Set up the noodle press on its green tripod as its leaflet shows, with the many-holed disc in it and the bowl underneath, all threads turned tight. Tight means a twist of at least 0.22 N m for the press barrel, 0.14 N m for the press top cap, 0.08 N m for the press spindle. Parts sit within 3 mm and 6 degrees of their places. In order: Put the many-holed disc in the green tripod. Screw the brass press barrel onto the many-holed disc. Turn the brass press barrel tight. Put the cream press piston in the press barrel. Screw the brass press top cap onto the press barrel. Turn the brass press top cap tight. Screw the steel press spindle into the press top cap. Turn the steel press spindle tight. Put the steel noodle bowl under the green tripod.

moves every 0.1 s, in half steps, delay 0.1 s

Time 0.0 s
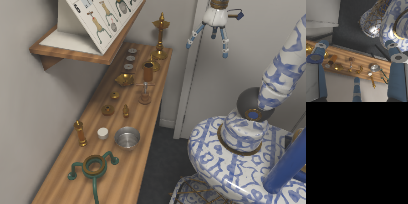C544 R560610449500600499460499409142t500418647i571541647m429541647e601539380

hold
R500504500
R500516500e500516500
R500530500e500532500
R500540500e500540500
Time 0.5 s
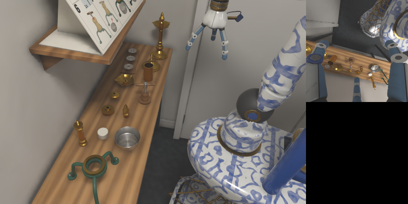C544 R560614449500600499460499409142t500418647i571541647m429541647e601542380

R500550500e499540502
R500548500e500540500
R500540500e500540500
R500536500e500540500
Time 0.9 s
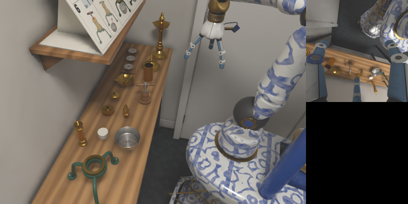C544 R560623449500600499460499409142t500418647i571541647m429541647e601549380

R500540500e500540500
R500540500e500540500
R500538500e500540500
R500538500e500540500
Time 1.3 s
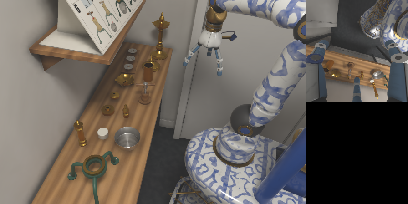C544 R560633449500600499460499409142t500418647i571541647m429541647e601560380

R500538500e500540500
R500528500e500540500
R500512500e500528500
hold
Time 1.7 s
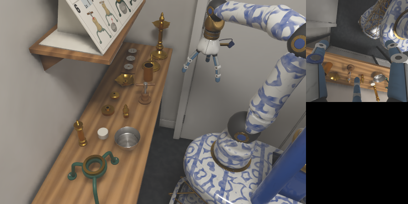C544 R560639449500600499460499409142t500418647i571541647m429541647e601566380

hold
hold
R500502500
hold
B503496500
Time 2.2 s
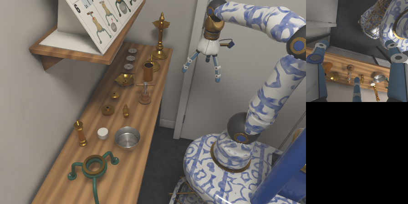C544 R560639449500600499460499409142t500418647i571541647m429541647e601567380

B511487500
B521476500
B529467500
B534461500
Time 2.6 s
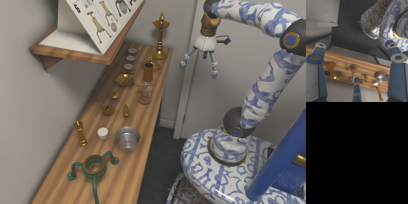C544 R557639458500600499460499409142t500418647i571541647m429541647e600568387

B536457500
B537456500
B534460500
B528468500
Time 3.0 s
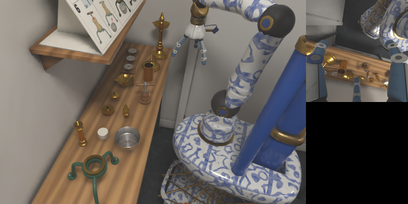C544 R549639484500600499460499409142t500418647i571541647m429541647e591567415

B520477500
B511487500
hold
hold
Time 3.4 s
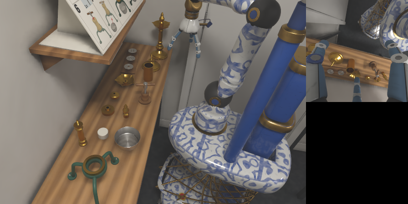C544 R547639493500600499460499409142t500418647i571541647m429541647e588567423

hold
hold
hold
hold
R481508510500502500500t500505500i495497500m505497500
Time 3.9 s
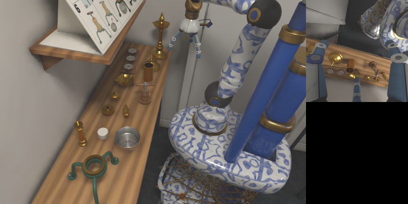C544 R547639492500600499460499409142t500418647i571541647m429541647e588567423

R462518522500506500500t500511500i491495500m509495500
R440530538499508497500t500512500i490494500m510494500
R427538548501508498500t500510500i491495500m509495500
R419544554500508500500t500507500i491495500m509495500
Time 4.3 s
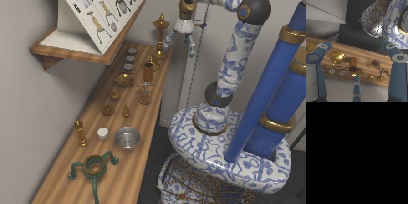C544 R540643497501600498456499410128t500428647i562536647m438536647e579567428

R420546556501508503500t500505500i491495500m509495500
R423548561501508503500t500505500i491495500m509495500
R423550561501506503500t500506500i491495500m509495500
R423550561499504504500t500507500i491495500m509495500
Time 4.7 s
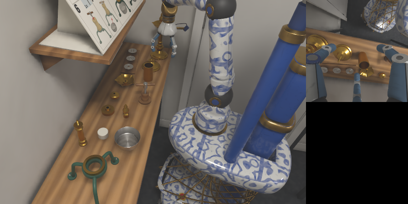C544 R522653509501600498451499413107t500436647i552530647m448530647e556570440

R423550559498504506500t500508500i491494500m509494500
R423550559496502505500t500508500i490494500m510494500
R421548561494502506500t500508500i496498500m504498500
R421548559494502506500t500508500i496498500m504498500
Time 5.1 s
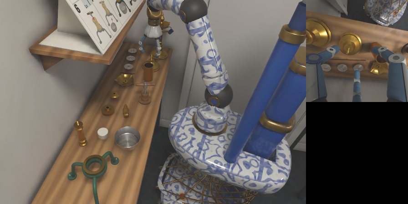C544 R503665524499600494448495414082t500446647i540523647m460523647e535585458

R420546556494502504500t500508500i497498500m503498500
R419542554t500500499i498499499m502499499
R425538548504500501500t500508498i487492497m513492497
R442528532508500501500t500502500i499499500m501499500
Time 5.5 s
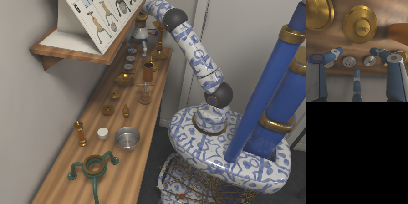C544 R488674534498599490448490415073t500453647i538522647m462522647e526598469

R459518519511500500500t500505500
R478508507509500499500i505503501m495503501
R493500502
hold
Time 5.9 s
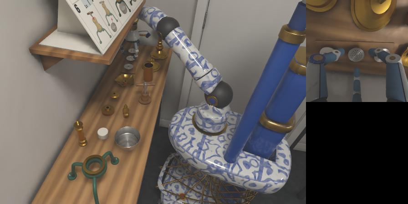C544 R478679539499600496448496415067t500458646i536520647m464520647e521607473

hold
hold
hold
hold
R496508501503500499500
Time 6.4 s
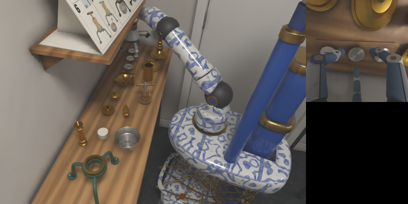C544 R478679539499600497448496415068t500458646i536521647m464521647e522607473

R489518500507500498500e483506488
R489528500
R494530498503500499500
R500526500
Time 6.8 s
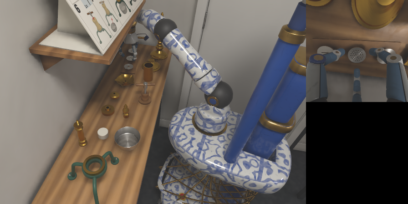C544 R477684540500600500448500415068t500458646i536521647m464521647e519608471

R500520500
R500512500
hold
hold
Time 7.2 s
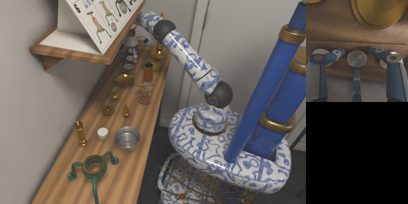C544 R477687539500600500448500415068t500458646i536521647m464521647e518609471

hold
Rt500502500i497499500m503499500
Rt500508500i493496500m507496500
Rt500501500i498499500m502499500
Rt500503500i496498499m504498499
Rt500503500i497498500m503498500
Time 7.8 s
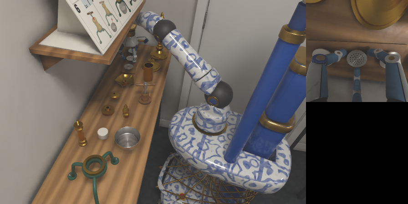C544 R477687539500600500448500415059t500462646i532519647m467519647e518609471

Ri496498500m504498500
Rt500504500i496498500m504498500
hold
Rt500503499i497498499m503498499
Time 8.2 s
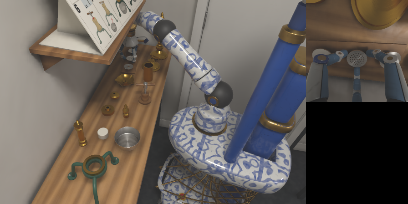C544 R477687539500600500448500415052t500466646i529517646m471517646e518609471

Rt500501500i499499500m501499500
Rt500502499i497498499m503498499
Rt500502500
R500498500
R500492500
R500486500
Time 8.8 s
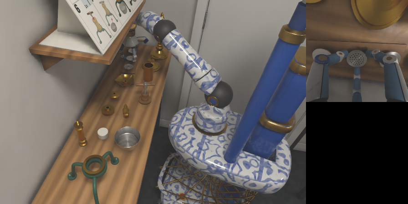C544 R477687539500600500448500415049t500467646i528516646m473516646e518609471

R500484500
R500484500
hold
R500496500
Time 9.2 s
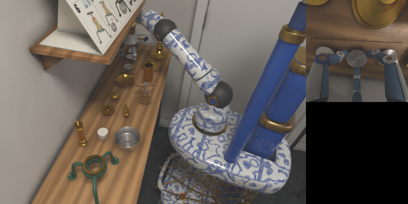C544 R477683539500600500448500415049t500467646i528516646m473516646e519608471

hold
hold
R504482499497498508500
R510464497494496517500
R516458485489492524500
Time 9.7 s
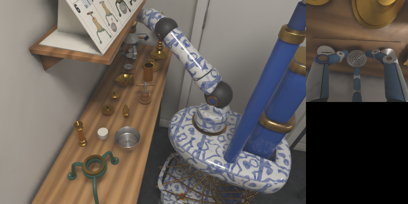C544 R477680539494600498449495414049t500467646i528516646m473516646e522605471

R517458464489488530500
R519460435492488527500
R520462409497490520500
R516470397500490513500
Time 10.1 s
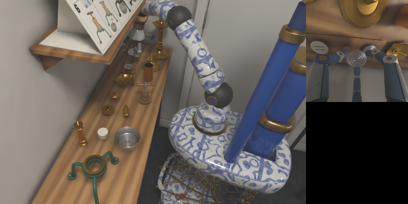C544 R481671526475597492458482411049t500467646i528516646m473516646e533588462

R515474395502490507500e546436421
R513476394503492503500e546444421
R512476391503492503500
R511478393504492501500
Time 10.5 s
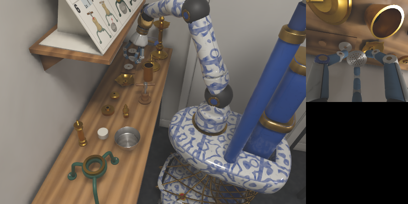C544 R484666502471595493465483408049t500467646i528516646m473516646e545575445

R511478393506492500500
R509478393506492500500
R507476392504492499500
R505476393505492498500
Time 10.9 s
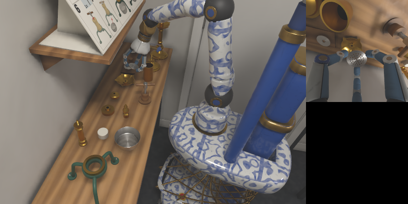C544 R486662482470595496470487406048t500467646i528516646m473516646e556569435

R503478393505490498500
R503476393505490498500
R502476394505490498500
R501474392505490498500
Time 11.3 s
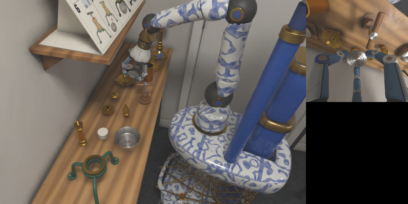C544 R487657458472596499477492403048t500467646i528516646m473516646e571566427

R500474394505490498500
R498474393505488498500
R496472394503486497500
R494472394503486497500
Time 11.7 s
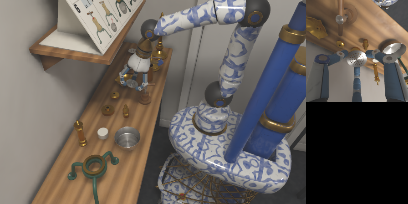C544 R487651435473596502485497401048t500467646i528516646m473516646e580566424

R492472393503486497500
R490472392503486497500
R490472392503484497500
R487472393504484495500
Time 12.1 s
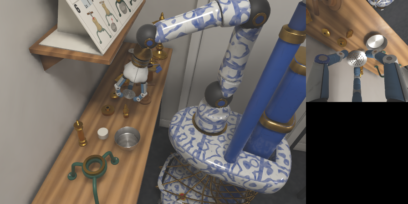C544 R485645411475597503495502400048t500467646i528516646m473516646e579566423

R485474395504484495500
R480476395504482495500
R480476395502482494500
R476480396502482494500
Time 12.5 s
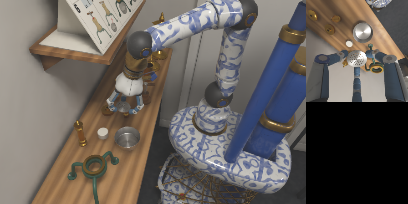C544 R482640388479598504508506401048t500467646i528516646m473516646e569567421

R472486396503482492500
R463496397501482492500
R457506402500482489500
R449522411498482487500
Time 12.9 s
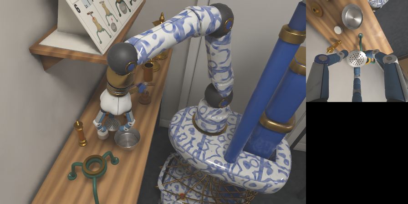C544 R474638363486599504524507403048t500467646i528516646m473516646e545573412

R439538421497484486500
R438548437495486485500
R444552454497490486500
R463546474497494490500
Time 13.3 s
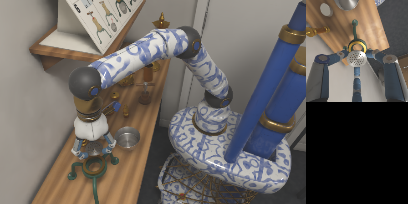C544 R462647348498600501534502406048t500467646i528516646m473516646e524587401

R477538487497496497500
R491518497
hold
hold
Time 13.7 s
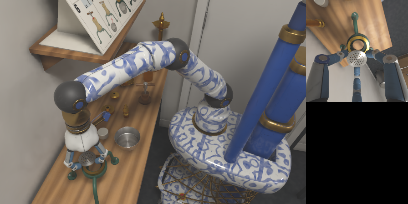C544 R459652346500600500536500407048t500467646i528516646m473516646e520591400

hold
hold
hold
R502500501
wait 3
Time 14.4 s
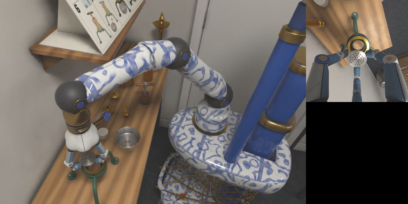C544 R459652346499600500536500407048t500467646i528516646m473516646e521591400

R507512505501500498500
R514524509
R515528512
R512528509498500499500
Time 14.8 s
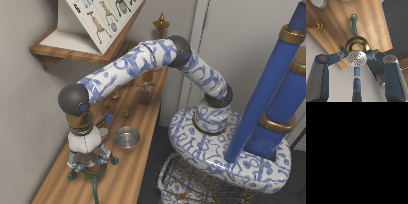C544 R461657348500600500536500407048t500467646i528516646m473516646e522589402

R507524505
R504520501
R502510501
hold
